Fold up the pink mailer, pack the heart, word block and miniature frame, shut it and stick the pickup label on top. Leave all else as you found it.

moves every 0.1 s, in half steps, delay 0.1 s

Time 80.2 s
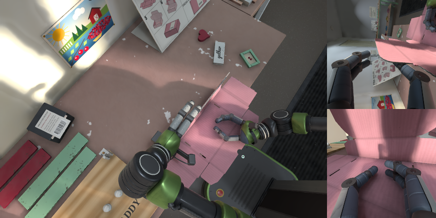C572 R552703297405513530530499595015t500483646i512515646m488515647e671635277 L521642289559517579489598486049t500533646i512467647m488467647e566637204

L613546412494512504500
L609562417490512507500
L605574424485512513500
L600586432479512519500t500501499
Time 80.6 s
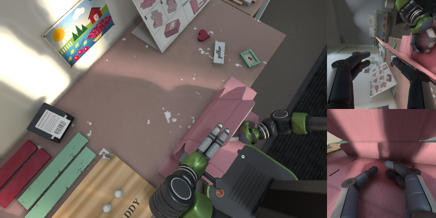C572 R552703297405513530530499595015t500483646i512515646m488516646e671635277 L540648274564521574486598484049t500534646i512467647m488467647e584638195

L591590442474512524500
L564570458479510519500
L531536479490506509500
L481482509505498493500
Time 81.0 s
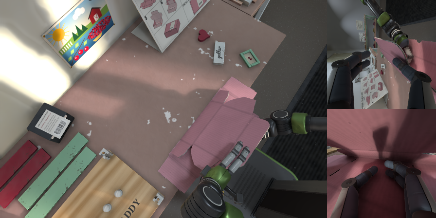C572 R552703297405513530530499595015t500483646i512515646m488516646e671635277 L555662264565536567474593474050t500534645i512467647m488467647e598636185

L441438535519492482500
L409414558523490477500
L393410571522488479500t500501501
L385422583517488486500
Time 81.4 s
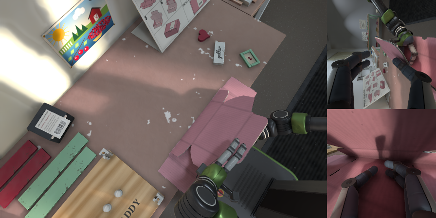C572 R552703297405513530530499595015t500483646i512515646m488516646e671635277 L548656268565528570481596479050t500534645i512467647m488467647e592637190

L380436589513488490500
L377454597508486492500
Rm500501501 L373468600504486495500
L373488601500480500500
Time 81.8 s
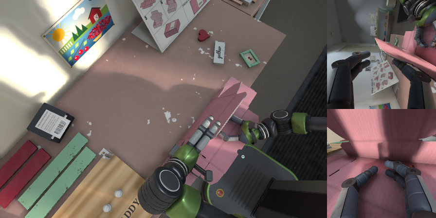C572 R552703297406513530530499595015t500483646i512515646m488516646e671635277 L529644283562518576489598486051t500535646i512467647m488467647e572638201

L374506604496476505500t500499500
L378526604490472507500
Rm500501502 L381544601488470508500
L388564597488468508500
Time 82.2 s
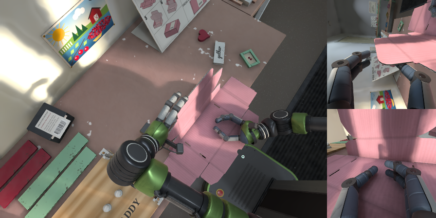C572 R552703297406513530530499595015t500483646i512515646m488516646e671635277 L508643299553519583490598484050t500534646i512467647m488467647e555634211

L398576588488468508500
L430562561490474507500
Rm500501501 L462538531
hold
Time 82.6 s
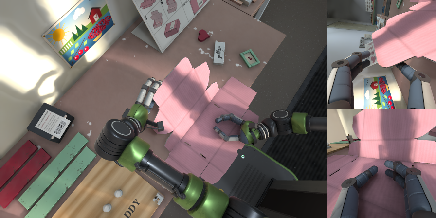C572 R552703297406513530530499595015t500483646i512515646m488515647e671635277 L491653314539526589490597477050t500534646i512467647m488467647e545629220

hold
hold
hold
hold
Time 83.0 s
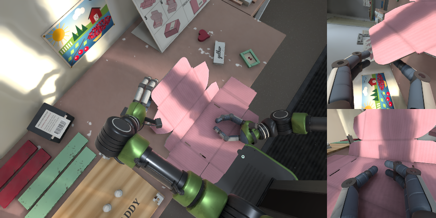C572 R552703297405513530530499595015t500483646i512515646m488515647e671635277 L489655316535527589489596475050t500534646i512467647m488467647e545628220

hold
L501504498
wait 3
R503492497 L473510477t500495500i500505500m500505500
R504468495499500497500 L447518457
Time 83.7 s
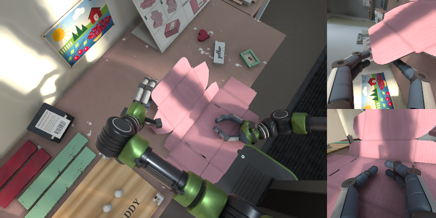C572 R552703297405513530530499595015t500483646i512515646m488515647e671635277 L489655316535527589489596475050t500534646i512467647m488467647e545629220

R501440498509490500500m500502500 L427522446498500499500t500495500i500505500m500505500
R496422500524478504500m500501499 L428522445496500500500t500494500i500506500m500506500
R495432502539464506500m500500499 L442526448492502503500t500494500i500506500m500506500
R491452505550454506500 L458530451489502504500t500494500i500506500m500506500
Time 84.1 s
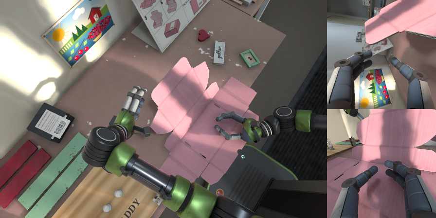C572 R552695297404513526526495597016t500483646i512515646m488516647e675633274 L479659309536528589490596474039t500529646i512472647m488472647e539626219

R490478509557448505500m500499500 L474538454487502505500t500494500i500506500m500506500
R484494511559446504500 L489546456487504505500t500494500i500506500m500506500
R483504510559444504500 L499550454486504507500t500494500i500506500m500506500
R483510508559444504500 L507552453486506507500t500494500i500506500m500506500
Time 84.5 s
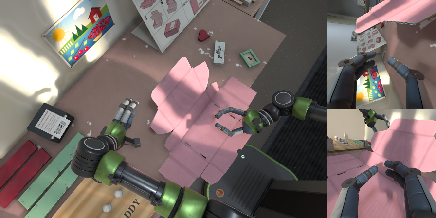C572 R549688297400505502500467594016t500483646i512515646m488516647e669634270 L473664301536534587487594468025t500521646i512479647m488479647e535624218

R484512506560444502500 L514554454486506507500t500494500i500506500m500506500
R483514504560446502500 L518556453486506507500t500494500i500506500m500506500
R482514501561448501500 L522556455486506507500t500494500i500506500m500506500
R483512499563448501500 L525558454485506509500t500494500i500506500m500506500
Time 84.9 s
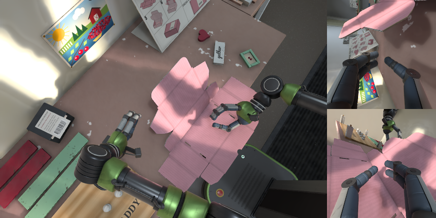C572 R546690298404507473475437574015t500483646i512515646m488516647e658637275 L474673294538542583483591462011t500514646i512486647m488486647e537626216

R484510497563448501500 L526558455485506509500t500494500i500506500m500506500
R486510498562448503500 L526558455485506509500t500494500i500506500m500506500
R486510496562448503500 L529560454486508507500t500496499i500503499m500503499
R487512494564448504500 L531560455485508509500t500488494i500510496m500510496
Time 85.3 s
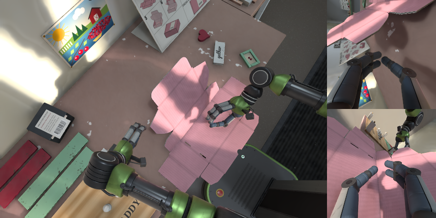C572 R544692297415519451459417538015t500483646i512515646m488516647e652638280 L478683287538550578477586455000t500507646i512492647m488492647e542629214

R485514494563448506500 L533560455485508509500t500482490i500515493m500515493
R487516494562448508500 L533558455485508509500t500474483i500522488m500522488
R488520493561448509500 L533560455483508508500t500481489i500516492m500516492
R488526493559450510500 L535558461486506507500t500489494i500509495m500509495
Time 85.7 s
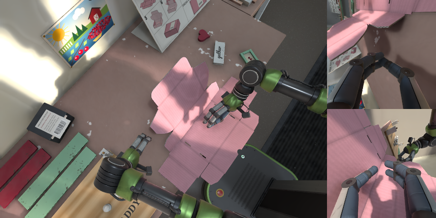C572 R541694296431537438457410495015t500483646i512515646m488516647e647638284 L482693279539558571471581450000t500501643i512497645m488497645e546631212

R492536494542464508500 L550548491489504504500t500498499i500503499m500503499
R497542497 L568532519t500503502i500498501m500498501
R501534498 L589518502t500503501
L600506467499502502500i500499500m500499500
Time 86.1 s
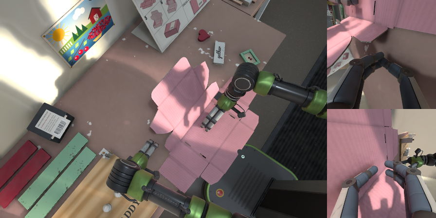C572 R540699295443550435466414463015t500484646i512515646m488516647e645638286 L489701276539564566468577445000t500502643i512497646m488497646e552633210

R503518497500498500500 L598494451499508502500t500502500i500499500m500499500
Rt500494501 L588484464500516500500t500501500
L580476491500522500500
Rt500492501 L578474512501522498500t500501500
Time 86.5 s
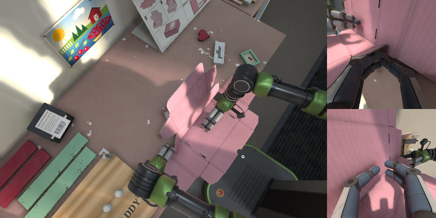C572 R540700295445554436465416459010t500488645i512515646m488516647e644638286 L504700271541564565465576446000t500503643i512496646m488496646e566637204

Rt500491501 L582480527501518498500
L583488539
R503514499t500490501 L571500553500504500500
Rt500489501 L551512564
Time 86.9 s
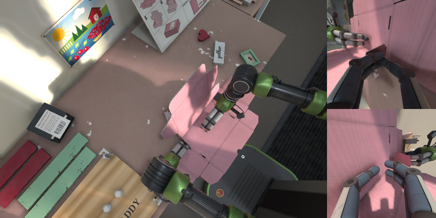C572 R540700295445555437465416458011t500487645i512515646m488516647e644638286 L517697274548564560460577450000t500503643i512496646m488496646e572638202

Rt500489501 L523526571
Rt500489501 L504532565t500501500
Rt500489501 L501514529
Rt500489501 L505492483
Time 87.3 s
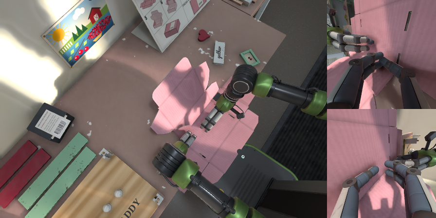C572 R540700295445555437465416458013t500485645i512515646m488516647e644638286 L523700285548564560460577450000t500503643i512496646m488496646e571638204

Rt500489501 L507476444
L504476427
Rt500489501 L502484442
hold
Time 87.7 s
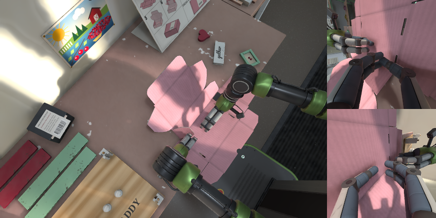C572 R539700295445555437465416458015t500484645i512515646m488516647e644638286 L523697279548564560460577450000t500503643i512496646m488496646e574638201

R507516499491500505500t500490502
hold
hold
hold
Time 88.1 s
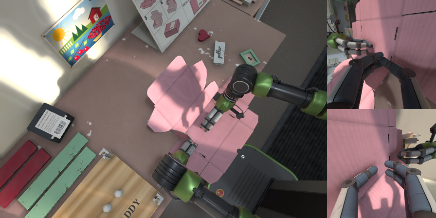C572 R539700295445555437465416458016t500483646i512515646m488516647e644638286 L523696275548564560460577450000t500503643i512496646m488496646e576638199

hold
Rt500491501
hold
L502500501
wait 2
L545496472502482501500t500503501i500497500m500498500
Rt500492501 L592494444504466502500t500510502i500491501m500491501
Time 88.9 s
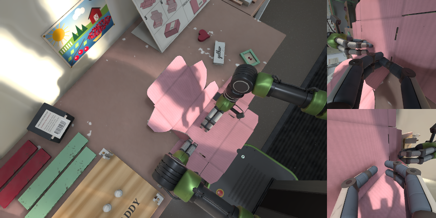C572 R539700295445554437465416458016t500483646i512515646m488516647e644638286 L523696275548564560460577450000t500504643i512496646m488496646e576638199

L632494429504452500500t500518502i500484501m500484501
L643496434506448501500t500518501i500484501m500483501
L643500447507446499500m500488500
L638508458507448499500t500505500m500494500
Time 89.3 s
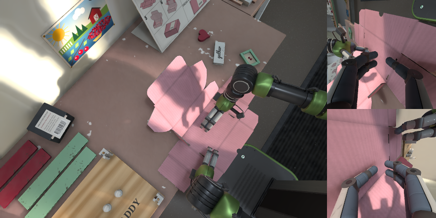C572 R539700295445554437465416458016t500483646i512515646m488516647e644638286 L542695265530563572473578443022t500520645i512481647m488481647e597636184

Rt500492500 L629514469510450498500i500498500m500498500
L617522477510452498500
L601532490512452497500m500501500
Rt500492501 L583542504515454496500i500501500
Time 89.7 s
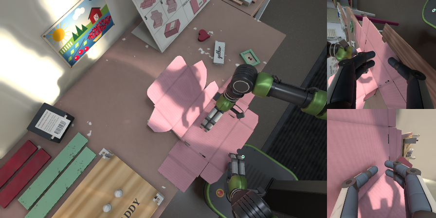C572 R539700295445554437465416458015t500483645i512515646m488516647e644638286 L562697261509559580490580442028t500523645i512478647m488478647e608626159

R507518499 L565552522518456495500t500499501
L542556538518460495500
L510540548512470497500
L480518550507482499500
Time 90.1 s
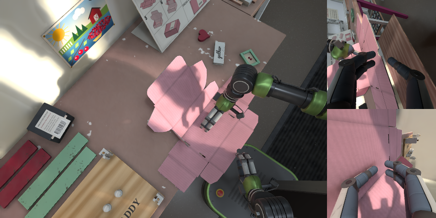C572 R539700295445555437465416458016t500483645i512515646m488516647e643638286 L570705264491552585505586449027t500523646i512479647m488479647e586623146

L469482541506492501500
L472454529506498501500
L477436523508500501500
L476432520510500502500
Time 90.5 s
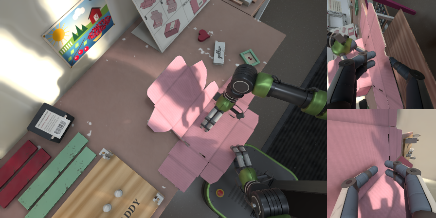C572 R539700295445555437465416458015t500483645i512515646m488516647e644638286 L566702270486548586508588452028t500524646i512479647m488479647e587626151

L468434528514500504500t500497499
L458442536514500502500t500494498
L449458547514498502500t500493498
L442474553514498504500t500493498
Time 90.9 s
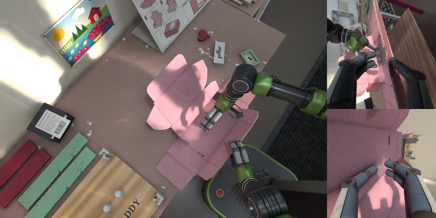C572 R539700296445555437465416458015t500483645i512515646m488516647e643638286 L560692274486543589507590458030t500526646i512479647m488479647e593625151

L438498556515500505500t500493499
Rt500493501 L440514552514500504500
L456516540512500503500
L474512524
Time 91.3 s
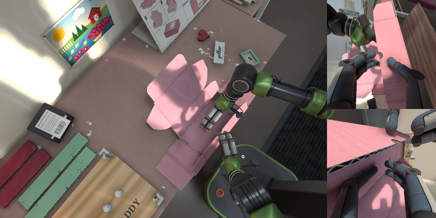C572 R539700296445555437466416458016t500483646i512515646m488516647e643638286 L550691282486536592506593464024t500520645i512479647m488479647e598629160

hold
Lt500501501
Lt500503501
Lt500504501
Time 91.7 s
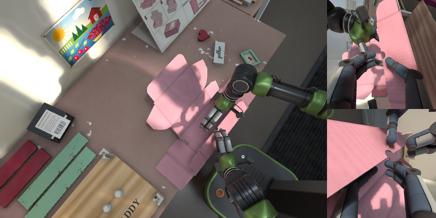C572 R539700296445555437466416458015t500483646i512515646m488516647e643638286 L548691283485534593505594466021t500517644i512479647m488479647e598630164

Lt500504501
L512498492497502501500t500497501i500506500m500505500
L532486477492504499500t500497501
Rt500494501 L554486456487506499500t500497501i500506500m500505500
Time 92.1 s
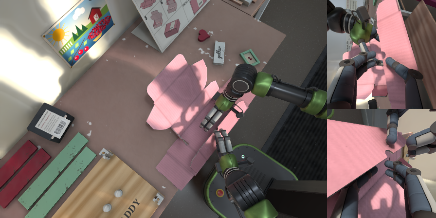C572 R539700296445554437466416458015t500483646i512515646m488516647e643638286 L549691283486534593505594466019t500517645i512481647m488481647e598630164

L576502442486504498500t500496501i500506500m500505500
L586512424486510498500t500496500i500506500m500505500
L583508410485522500500t500495500i500506500m500505500
L563502405483536504500t500494500i500506500m500505500
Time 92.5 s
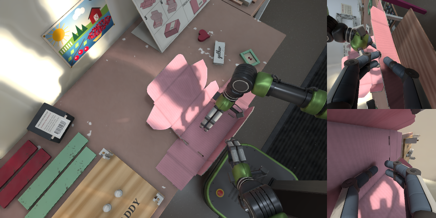C572 R539700296445555437466416458015t500483646i512515646m488516647e643638286 L560691273490542590504591459008t500512646i512488647m488486647e597626153

Rt500493500 L538502414484548506500t500495500i500506500m500505500
L511508430483556510500t500495500i500506500m500505500
L489514445484562511500m500506500
L468516458485568513500t500497499i500503499m500502499
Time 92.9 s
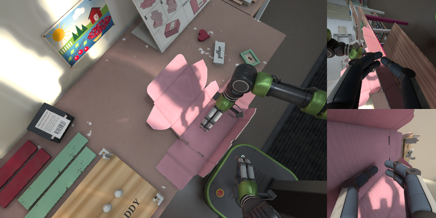C572 R539700296445555437466416458015t500484645i512515646m488516647e643638286 L566691259511550586489586451000t500506646i512494647m488492647e609620150

Rt500493501 L451520461485574515500t500490495i500508496m500507497
L438524466485576515500t500487494i500511495m500509496
L430526469486578518500t500480488i500517491m500515492
L423526471487576519500t500488493i500512494m500510495
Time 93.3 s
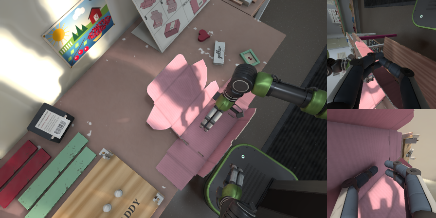C572 R539700296445554437466416458015t500484645i512515646m488516647e643638286 L559695253538559571463580454000t500502644i512497646m488495646e617626170

L417528466492576518500t500496498i500505498m500504499
L409528462495574517500t500500501i500502499m500500501
L405528458498574519500t500501501i500501500m500499501
L404524475500556515500t500501500i500500499m500499500
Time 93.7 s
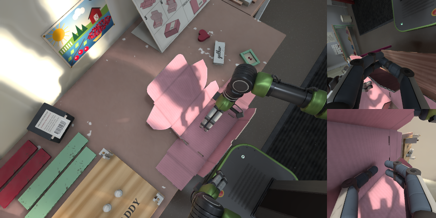C572 R539700296445555437465416458015t500483645i512515646m488516647e643638286 L545699247558566548439574471000t500503645i512497646m488495646e604634184

Rt500493501 L407516507504524511500t500501500i500500499m500499500
L420506539507492505500
L441498559507470503500t500499499i500502499m500501499
L465492570507458499500
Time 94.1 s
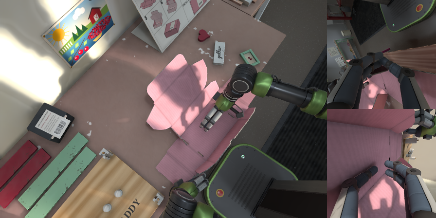C572 R539700296445555437465416458015t500483646i512515646m488516647e643638286 L531701248560568542432571481000t500504645i512496646m488494646e591637192

L490488577506454496500m500502499
L510486583505452493500
L525486587502452490500
L539490580500460489500
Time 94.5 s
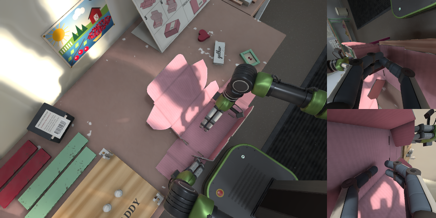C572 R539700296445555437466416458015t500483646i512515646m488516647e643638286 L528699261549565558440573467000t500504644i512496646m488495646e589638192

L554498567500474491500
L566508544499486493500i500501500
L574520521
L552516505499498497500
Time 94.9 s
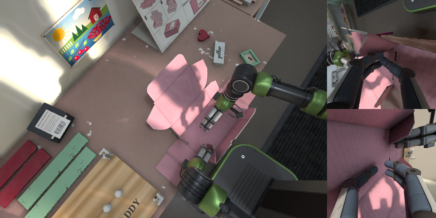C572 R539700296445555437466416458015t500483646i512515646m488516647e643638286 L536699272543564564449576459000t500504644i512497646m488495646e590637189

L507502503
L461490500502500501500
Rt500494501 L429486493503500503500
L431490487
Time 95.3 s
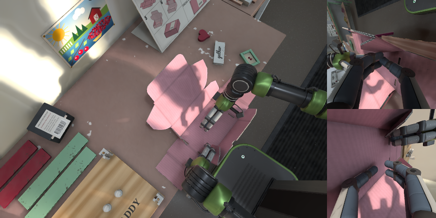C572 R539700296445554437466416458015t500483646i512515646m488516647e643638286 L537699272543563565450576459000t500504644i512496646m488495646e591637187

L455496489
hold
hold
hold
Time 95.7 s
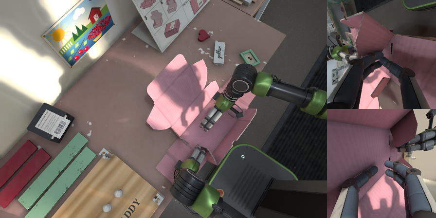C572 R539700296445555437465416458015t500483646i512515646m488516647e643638286 L529698270542563565449576459000t500504644i512496646m488495646e588638191

hold
L487498510516482503500t500502500i500498500m500498500
Rt500494500 L475496513531464505500t500514501i500487501m500488501
L473488492538446508500t500524502i500480501m500483501
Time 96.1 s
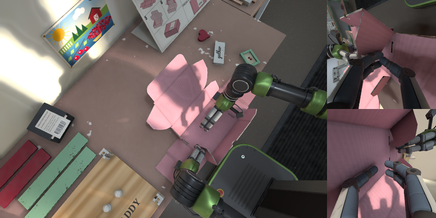C572 R539700296445555437466416458015t500483646i512515646m488516647e643638286 L528697271539561569450577460000t500505644i512496646m488494646e589638191

L480478467536434507500t500527501i500477500m500477501
L492470453524426504500t500520500i500479500m500480500
Rt500492501 L501468452511422500500
L511472450503420493500t500504500i500493500
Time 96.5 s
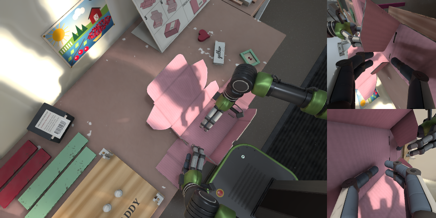C572 R539700296445555437466416458014t500484645i512515646m488516647e643638286 L524693267508548588462583458043t500532646i512472647m488471647e601635185

L516478444501420487500
Rt500492501 L518490434503422484500
L521502428506422481500
L519522427510422478500
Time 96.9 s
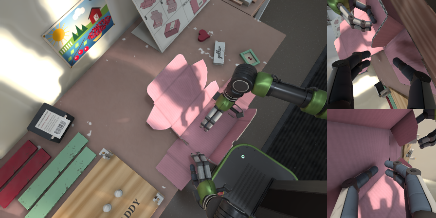C572 R539700296445554437466416458015t500484645i512515646m488516647e643638286 L526690258473548583489585448050t500534646i512467647m488467646e614629175

Rt500492501 L519540432515424476500
L512562438518424475500
L505572450521430477500
Rt500492501 L489564475516452483500
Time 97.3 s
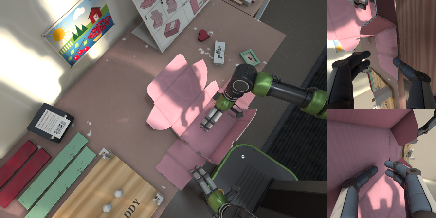C572 R539700296445554437466416458015t500484645i512515646m488516647e643638286 L527696247446547570522588457050t500534646i512467647m488467646e621623167

L475546502508478491500
L470520519502498496500
Rt500492501 L471498522501508498500
L472472514500502500500
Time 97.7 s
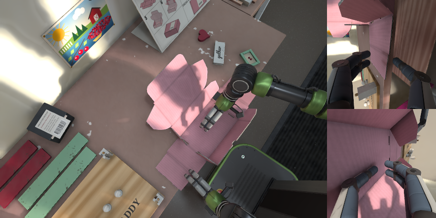C572 R539700296445555437466416458015t500483646i512515646m488516647e643638286 L524703247439547564532588466050t500534646i512467647m488467646e618625169

L473450506500496500500
L476428505500492500500
L481412509
L489402521500500500500
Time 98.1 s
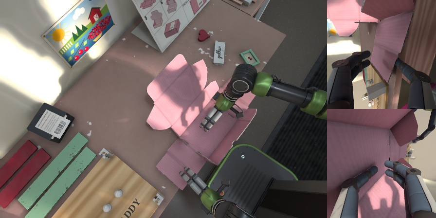C572 R539700296445555437466416458015t500483646i512515646m488516647e643638286 L519695248439547564533588466051t500535646i512467647m488467646e618626171

L501400533500506500500t500498499
L515406550500510500500
L528414565500512500500
L540426579499514502500t500498500
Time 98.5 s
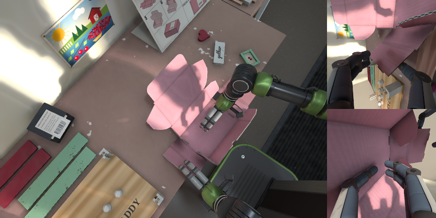C572 R539700296445555437466416458015t500483646i512515646m488516647e643638286 L519679254441547565532588465050t500535645i512467647m488467646e616626168

L547440586499516502500t500498500
L552458586498524499500
L552474582497532497500
L545492572495542496500
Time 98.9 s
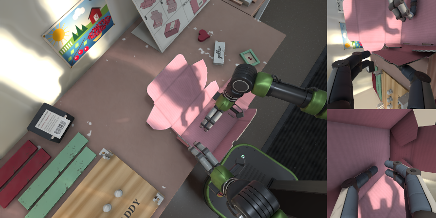C572 R539700296445555437466416458015t500483646i512515646m488516647e643638286 L526669267447548570528588461049t500534645i512467647m488467646e605628163

L540504563493550495500
Rt500493500 L534516556492552494500
L527526553489552495500
L520534548486550496500
